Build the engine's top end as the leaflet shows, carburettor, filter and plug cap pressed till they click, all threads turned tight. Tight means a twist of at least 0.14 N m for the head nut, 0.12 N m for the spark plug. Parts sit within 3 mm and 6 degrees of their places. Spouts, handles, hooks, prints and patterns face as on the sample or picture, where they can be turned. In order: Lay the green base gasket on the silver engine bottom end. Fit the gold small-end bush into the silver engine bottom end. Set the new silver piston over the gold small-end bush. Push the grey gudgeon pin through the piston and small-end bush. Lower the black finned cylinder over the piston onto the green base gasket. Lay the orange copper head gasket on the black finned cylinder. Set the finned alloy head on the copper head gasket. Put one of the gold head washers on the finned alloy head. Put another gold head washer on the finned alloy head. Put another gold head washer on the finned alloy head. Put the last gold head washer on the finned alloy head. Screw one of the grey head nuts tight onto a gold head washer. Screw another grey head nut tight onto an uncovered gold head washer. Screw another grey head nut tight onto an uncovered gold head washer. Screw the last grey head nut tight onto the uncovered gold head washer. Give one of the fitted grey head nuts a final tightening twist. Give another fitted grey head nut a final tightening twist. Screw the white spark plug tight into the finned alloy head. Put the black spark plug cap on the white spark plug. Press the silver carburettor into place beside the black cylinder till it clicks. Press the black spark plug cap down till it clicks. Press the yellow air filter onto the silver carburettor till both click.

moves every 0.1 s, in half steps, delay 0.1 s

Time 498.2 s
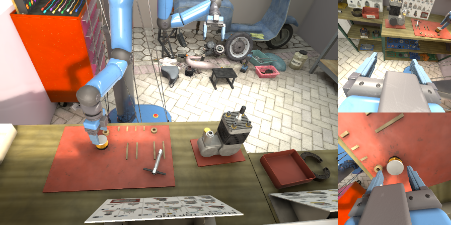C546 R440683381501600500482500402068e456632459 L575634525497554416400500504094e504633569

R498526498
R500526500500500500500
R500524500
R500524500
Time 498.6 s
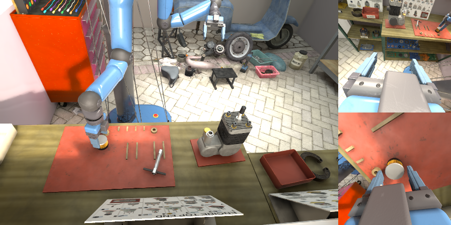C546 R440689380500600501481501402068e456632458 L575634525497554416400500504094e504633569

R500522500
R500516500
R500508500
R500502500
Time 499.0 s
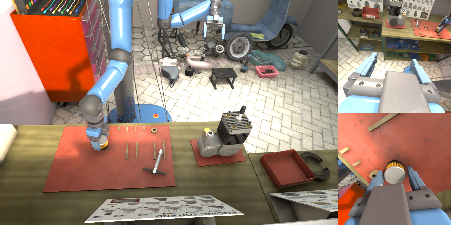C546 R440694380500600500481500402068e456632458 L575634525497554416400500504094e504633569

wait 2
R500500500500500500460
R500500500500500500460
R500498500500500500460
R500498500500500500460
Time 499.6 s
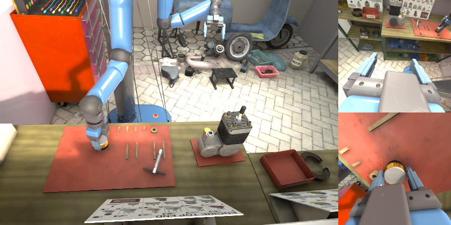C546 R440694380500600500481500402055e456632458 L575634525497554416400500504094e504633569

R500500500500500500490
R500500500500500500490
R500500500500500500490
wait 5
R500482500
R504464499
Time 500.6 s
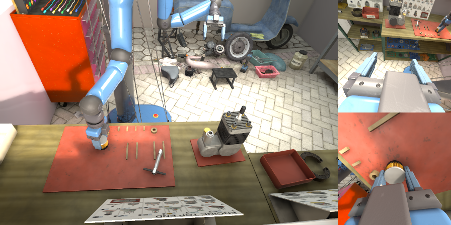C546 R440694380500600500481500402053e456632458 L575634525497554416400500504094e504633569

R528454488
R556452478
R577458473
R589466471
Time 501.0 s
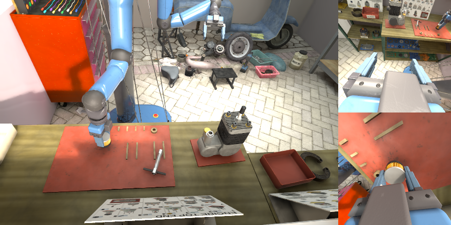C546 R446684378499600500481500402053e456631457 L575633525497554416400500504094e504633569

R595468471500498498500
R597468474
R596470478
R596470482
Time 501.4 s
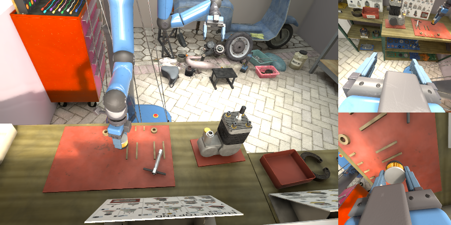C546 R467677372500600500482500402053e460630450 L575634525497554416400500504094e504633569

R599470484500498500500
R601472486
R598472490
R598472494
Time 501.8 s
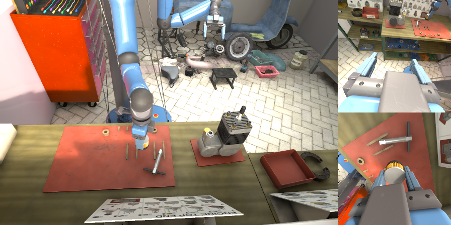C546 R489671368499600500483500402053e467628443 L575634525497554416400500504094e504633569

R599472498
R601474501
R601474503
R600474506500498498500
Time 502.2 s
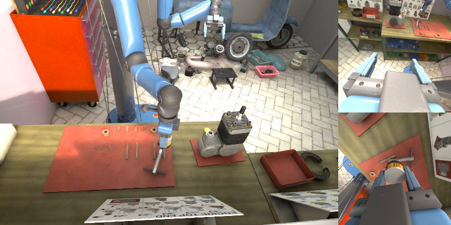C546 R512665367499600501483500402053e476624436 L575634525497554416400500504094e504633569

R600474510
R599474514
R596476518
R590478519
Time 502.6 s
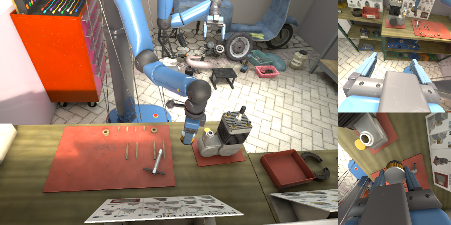C546 R534659370499600501483501401053e488618432 L575634525497554416400500504094e504633569

R580482520
R570486518
R557488514
R543490512
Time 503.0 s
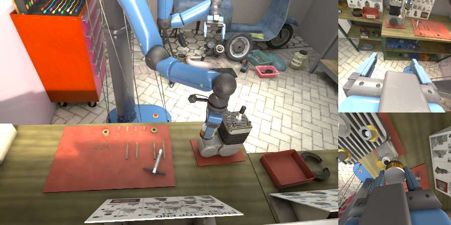C546 R553656374499600501483501401053e498612430 L575634525497554416400500504094e504633569

R525500510500498500500
R512508504
hold
R500502500
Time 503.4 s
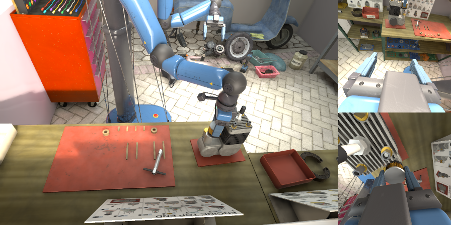C546 R559656376499600501484500401053e502610430 L575634525497554416400500504094e504633569

hold
hold
hold
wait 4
R491502509
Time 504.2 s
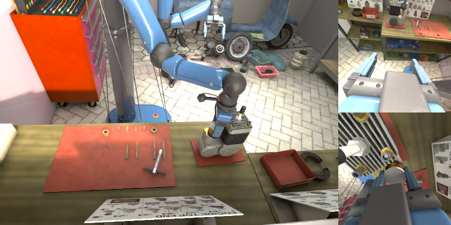C546 R560656376499600501484500401053e502610430 L575634525497554416400500504094e504633569

R484508514
R486510512
R491510507
R496510501
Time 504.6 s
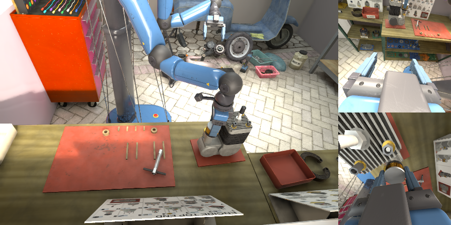C546 R557658378499600500484500401053e500612432 L575634525497554416400500504094e504633569

R498512500
R500512500
R500512500
R500506502498500498500
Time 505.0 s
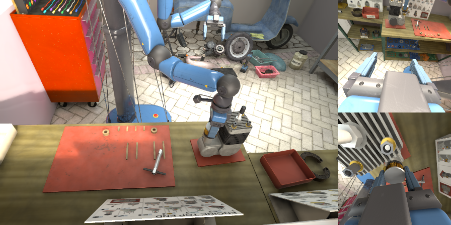C546 R557660378499600501484500401053e499613432 L575634525497554416400500504094e504633569

R500504502
hold
hold
R500510500
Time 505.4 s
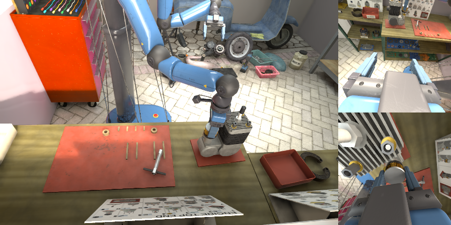C546 R557661378500600500484500401053e499613433 L575633525497554416400500504094e504633569

R500516500
R498520500
R498526500
R498530500
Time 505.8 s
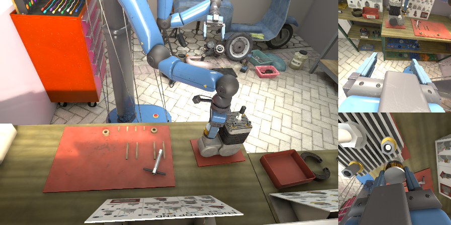C546 R557661378501600500484500401053e499613432 L575633526497554416400500504094e504632569

R498536500502500502500
R498540500
R498544502
R498546502
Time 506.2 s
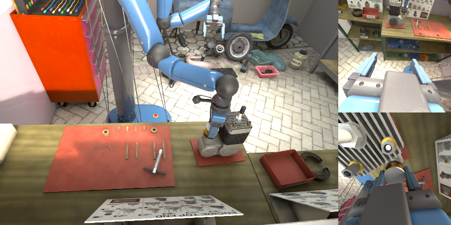C546 R557661378501600499484499401053e499613432 L575633526497554416400500504094e504632569

hold
hold
hold
R498536502
R498528502
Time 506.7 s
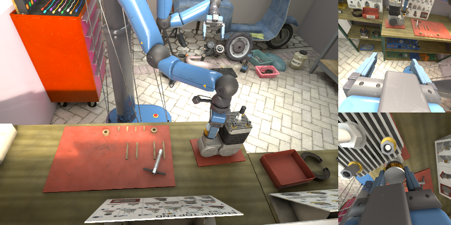C546 R557661378501600499484499401053e499613432 L575633526497554416400500504094e504633569

R498520502
R498512502
R498506502
R498502502
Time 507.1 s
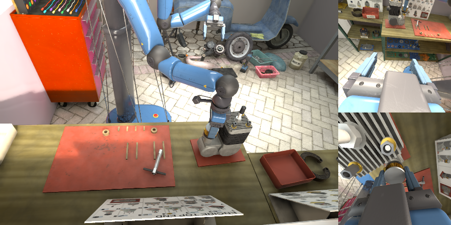C546 R557661378501600499484499401053e499614433 L575634525497554416400500504094e504633569

R498498502
R498494502
hold
hold
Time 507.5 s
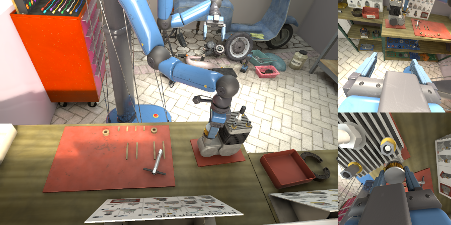C546 R557661378500600499484499401053e499614433 L576634525497554416400500504094e504633569

hold
R498500502
R500506502502500500515
hold
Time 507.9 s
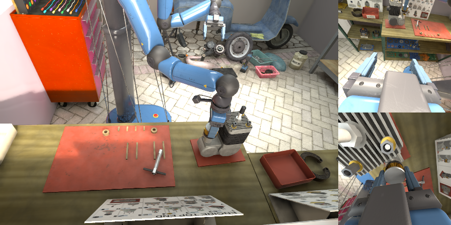C546 R556661378500600500484500401053e499613433 L575633525497554416400500504094e504633569

hold
R500500502500500500500
R500500500
hold
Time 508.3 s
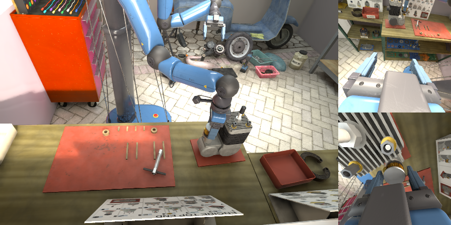C546 R557661379500600500484500401068e499613433 L575633525497554416400500504094e504633569

hold
hold
R500484500
R498468502
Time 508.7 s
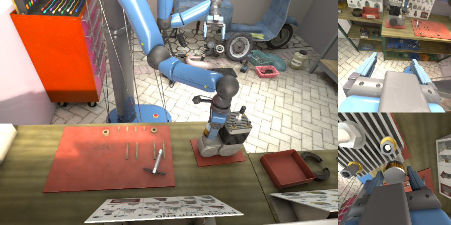C546 R556661379500600500484500401068e499613433 L575633525497554416400500504094e504633569

R491460507498500498500
R482460516496500497500
R465468529493500493500
R454476538491500491500
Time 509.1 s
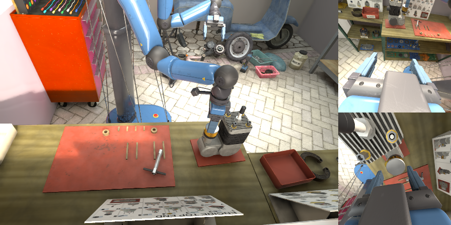C546 R554652381502600498484498401068e497615434 L575634525497554416400500504094e504633569

R452484537491500491500
R461486533493500493500
R472492524495500495500
R482496514
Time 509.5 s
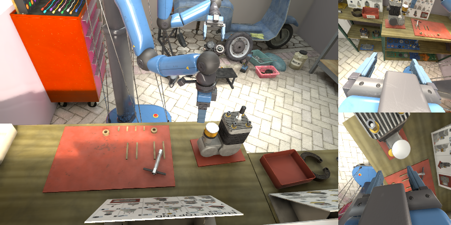C546 R544648389509599491484493402068e487623443 L575633525497554416400500504094e504633569

hold
R498500502500500500500
hold
hold
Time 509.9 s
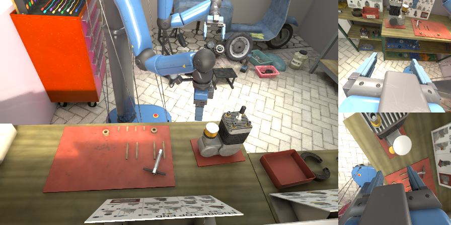C546 R543648390510599491484492402068e485625445 L575634525497554416400500504094e504633569

R500498500
hold
R502500498500500500460
R511504492502500502460
R521506483503500505460
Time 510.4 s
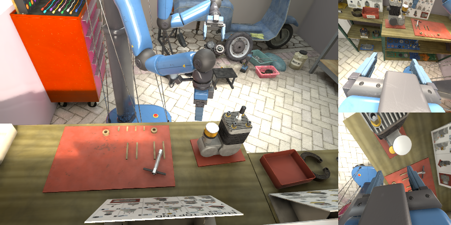C546 R543648390510599491484492402068e485625445 L575634525497554416400500504094e504633569

R528508476505500505460
R532510472507500505460
R535510471507500507469
R534508473507500507500
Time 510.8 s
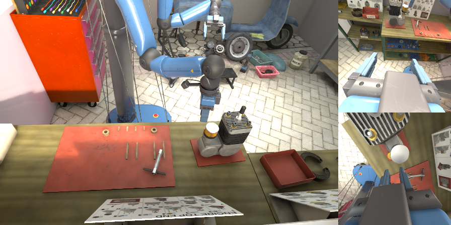C546 R549650385506600495484496401028e491620439 L575634525497554416400500504094e504633569

R532508476505500507500
R527508478505500505500
R516510486
R507512495
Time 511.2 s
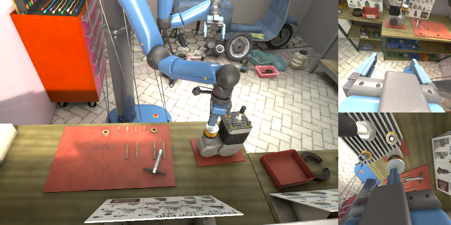C546 R556652379500600500484500401000e499613432 L575634525497554416400500504094e504633569

hold
R500502500
R498504500
R498510500
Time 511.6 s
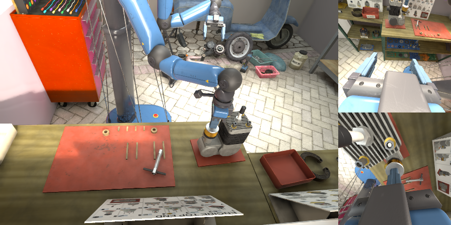C546 R557654378500600500484500401000e500612432 L575634525497554416400500504094e504633569

R500512500
R500512500
R500518500
R500524500
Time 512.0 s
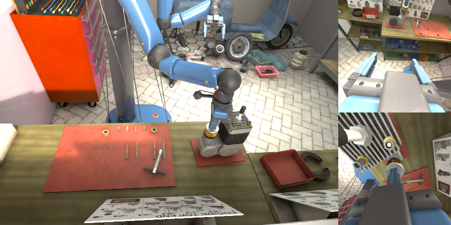C546 R556655378501600500484500401000e499613432 L575633525497554416400500504094e504633569

R502530500
R502536500
R500542500
R500546500
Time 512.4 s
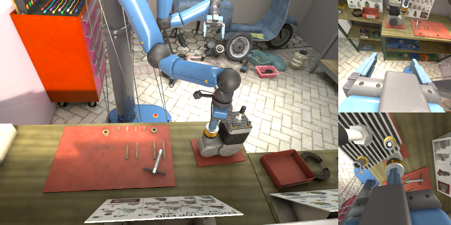C546 R556655378501600499484499401000e500612432 L575633526497554416400500504094e504632569

hold
hold
hold
R500546498
hold
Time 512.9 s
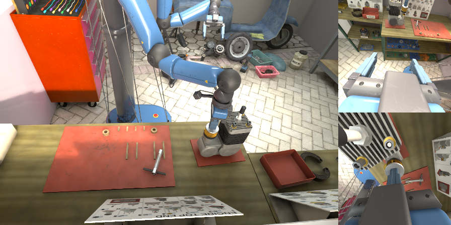C546 R556655378500600499484499401000e500612432 L575633526497554416400500504094e504633569

R501548496
hold
hold
hold
R500544500
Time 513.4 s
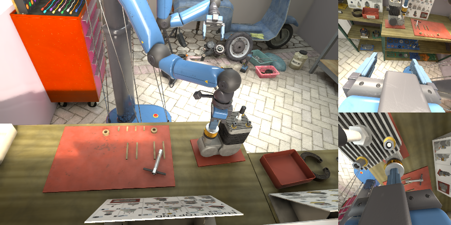C546 R556655378500600499484499401000e500612431 L574633527497554416400500504094e504633569

R500542500
R500538502
R500532502
R500528502
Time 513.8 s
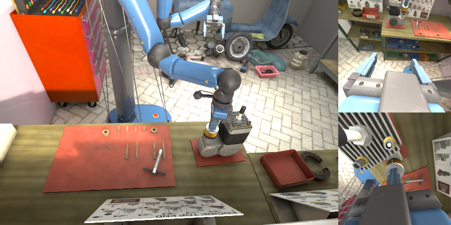C546 R556655378500600499484499401000e500612432 L575633526497554416400500504094e504633569

R500522502
R500516502
R500506502
R500494502
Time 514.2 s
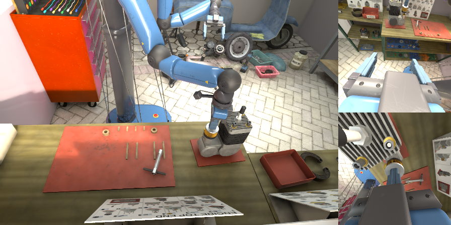C546 R556655378500600500484500401000e500613432 L575633525497554416400500504094e504633569

R500480502
R500472500500500500500
R498478502
R500488500
